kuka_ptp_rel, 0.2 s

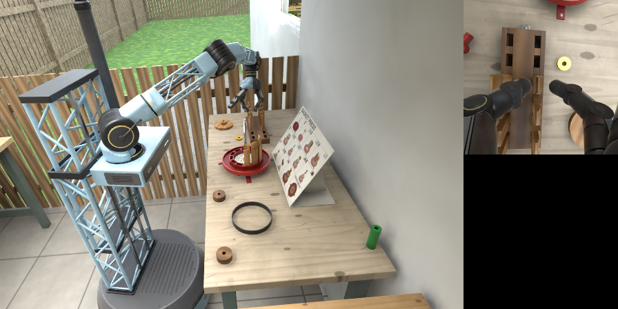R joints -35 65 50 62 -51 96 -110, 528 612 167, 0 -42 -91, -98 -17 8, 24, tips 0 -26 175, 30 121 161, 0 22 178, -30 124 157. Torso joints 509. Base. Camera 640 -891 829, -14 83 -54, 99 12 -6

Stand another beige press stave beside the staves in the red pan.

PTP_REL {A1 0.13, A2 0.61, A3 -0.33, A4 0.73, A5 -0.33, A6 -1.53, A7 -0.06}
GRIP(16.6)
SET_thumb({thumb_x 0.0, thumb_y 3.4, thumb_z -0.1})
SET_middle({middle_x 0.0, middle_y -3.4, middle_z 0.0})
